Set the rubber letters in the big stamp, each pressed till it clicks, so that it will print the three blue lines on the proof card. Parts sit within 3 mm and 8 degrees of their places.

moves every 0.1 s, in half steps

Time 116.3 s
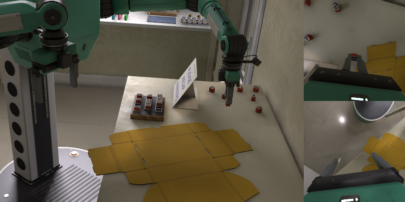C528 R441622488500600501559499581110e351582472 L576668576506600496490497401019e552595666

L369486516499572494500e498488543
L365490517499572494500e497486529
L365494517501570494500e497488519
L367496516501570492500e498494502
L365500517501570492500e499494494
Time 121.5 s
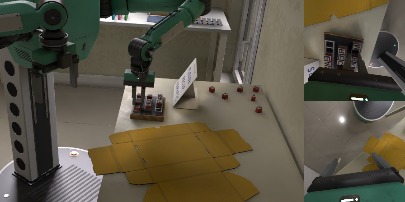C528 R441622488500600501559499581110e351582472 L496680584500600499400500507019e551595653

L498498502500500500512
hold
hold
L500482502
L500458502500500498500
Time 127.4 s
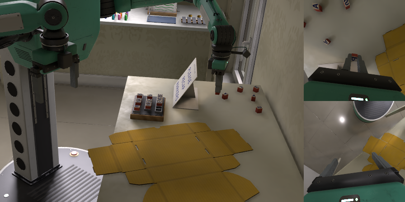C528 R442622488500600501559499581110e351582472 L571667593506600493461496408019e549591687

L428490403498578488500e511490427
L410494421498576490500e508496433
L394498440498576488500e504498446
L383502458500574488500e502494457
L374506478502570487500e501494461
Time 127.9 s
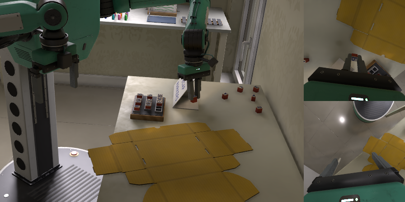C528 R442622488500600501559499581110e351582472 L544666574510599487409504458019e551588671

L372508491502566487500e499490460
L384512501500558490500
L400516508501550492500
L427518511501536494500
L453518509501522496500
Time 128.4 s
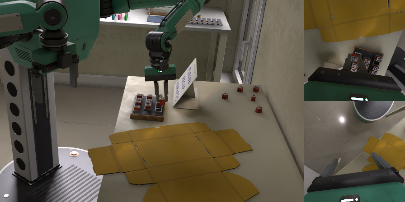C528 R441622488500600501559499581110e351582472 L517671574513598483401513503019e551587662

L477512506502510500500
hold
hold
L500498502
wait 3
L501500504
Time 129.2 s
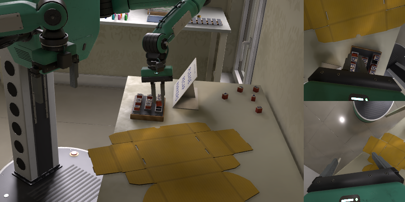C528 R442622488500600501559499581110e351582472 L515672575512598484401513506019e551588660

hold
hold
hold
L498514502500502498500
L501526504
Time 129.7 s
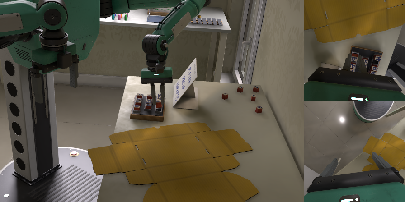C528 R441622488500600501559499581110e351582472 L515675575513598484401514507019e551589660

L501524504500502498500
L498514502
L496506503
L497504505500500502500
L495506507507500505500
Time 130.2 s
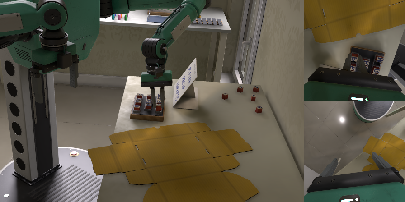C528 R441622488500600501559499581110e351582472 L515677575513598483401514507019e551591660

L495508507514500510500e499496484
L498512502521500516500
L500518500524500518500
L502520500514500512500
L500530500
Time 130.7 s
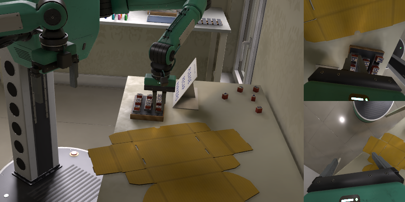C528 R441622488500600501559499581110e351581472 L515679575501600500400501508019e551591654

L500534500
L500536502
L500520502
L500500502
L500496502
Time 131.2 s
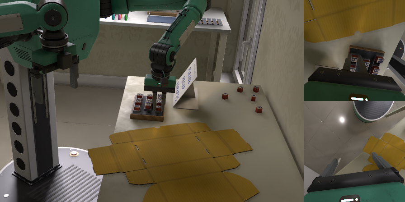C528 R442623487500600501559499581110e351582472 L515680575501600499400501508019e551592654

hold
hold
hold
L498496502500500500512
hold
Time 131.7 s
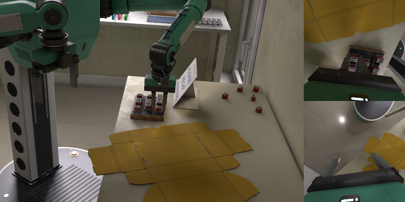C528 R442622488500600501559499581110e351581472 L515680575501600499400501508031e551592654

hold
hold
L500496502
L500474502e499484504
L503452504500494500500e495470505
L516456501500458500500e496472509
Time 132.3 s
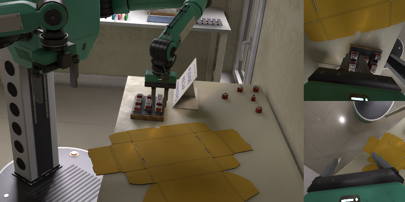C528 R442622488500600501559499581110e351582472 L516674575501600499400501506031e551588655

L536470497498420500500
L558480495498406500500
L573484497500404502500e501496518
L579486500500402502500e501496518
L584488501498402500500e501500518
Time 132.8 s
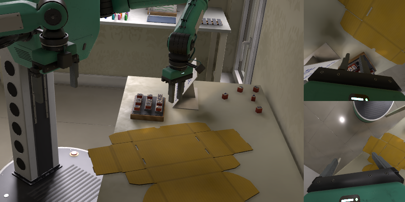C528 R442622488500600501559499581110e351581472 L532668574501600500430500428031e551586661

L587492507498402500500e501502516
L589494510500404500500e500502512
L590496514500404500500e500502512
L589496518500404498500e500502512
L588496525500402498500e500500512
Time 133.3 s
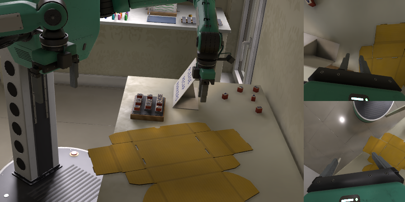C528 R442622488500600501559499581110e351582472 L557667577501600500517499401031e551586666

L585498529498404500500e501502514
L586498535498402500500e501504516
L584500539500402500500e501506514
L581502542500404500500e500506512
L578504547500406500500e500506512
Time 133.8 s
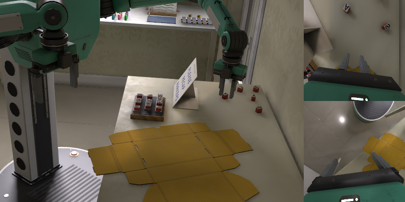C528 R442622488500600501559499581110e351582472 L581668586501600500589499455031e551586671

L577504555500404500500e501506514
L574504558500404500500e501508514
L570506562500404500500e499510518
L567510567500404500500e499510518
L563512568500404498500e499508516
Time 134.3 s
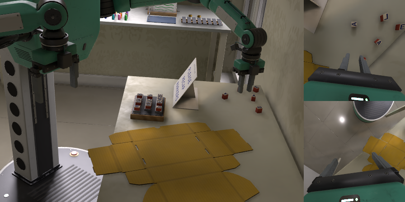C528 R442622488500600501559499581110e351582472 L601670603500600500590500544031e551588677

L559514568500404498500
L553518566498408500500e502530520
L544524561498416500500
L531528549500436500500
L520526531500458500500
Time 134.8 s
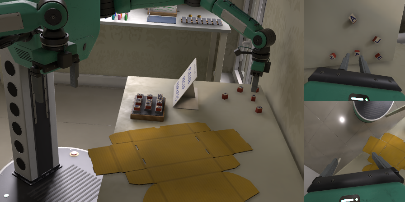C528 R442622488500600501559499581110e351582472 L615676620500600500530500595031e551594683

L509514515500480500500
L501502504
hold
hold
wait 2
L496498501
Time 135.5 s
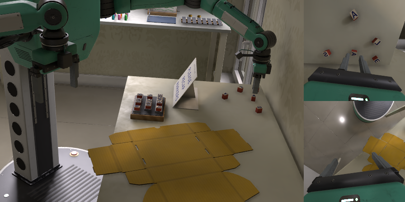C528 R442622488500600501559499581110e351582472 L616678621500600500521500598031e551595683

hold
hold
L498496500
hold
L498498500
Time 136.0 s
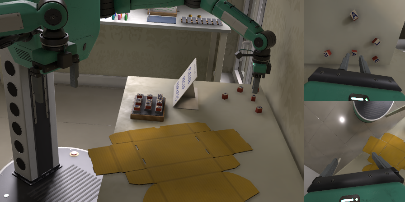C528 R442622488500600501559499581110e351582472 L616678621500600500521500598031e551595683

L498508500
L496522499
L494528499500498498500
L496528501
L498520502
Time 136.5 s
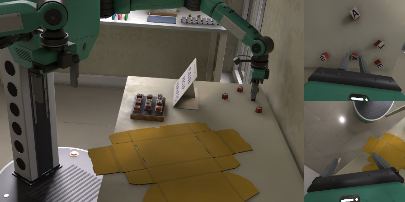C528 R442622488500600501559499581110e351582472 L615684621501600500521500598031e551598682

L498506500500500500500
L498498500
L498498500500500500469
hold
hold
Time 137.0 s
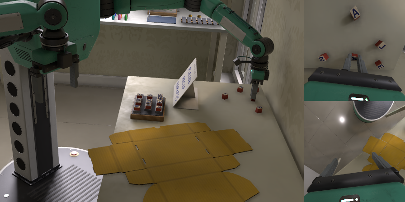C528 R442622488500600501559499581110e351582472 L615685621501600500521500598019e551598682

hold
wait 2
L498472502
L495448497500502500500e500476498
L481442473502516502500e499470484
L464448446505532503500e502472465
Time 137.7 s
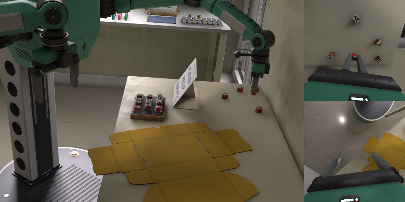C528 R442622488500600501559500581110e351582472 L612675617500600501529499596019e551594682

L444458419505540503500
L429466399505542503500
L414474396505542505500e502484435
L403480404503542506500e501484439
L395482414501542506500e499486449
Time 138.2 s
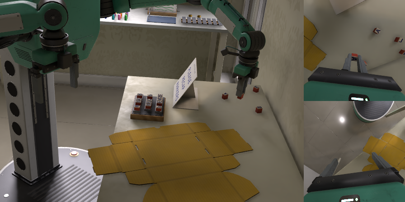C528 R442622488500600501559499581110e351582472 L590668590497600505564497576019e551588668

L389486427501542508500e498488454
L379490441503544508500e497488460
L370494457503544508500e496488468
L365494476501542508500e497490482
L365496494501542508500e498494490
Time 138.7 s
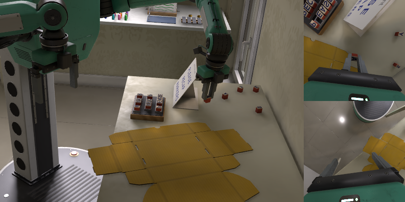C528 R442622488500600501559499581110e351582472 L556666577494599510590501544019e550583660

L364500513502542510500e498490498
L365504529502540510500e499494504
L367506542500538510500e500500510
L373508552500536510500e500500510
L390512555502534510500
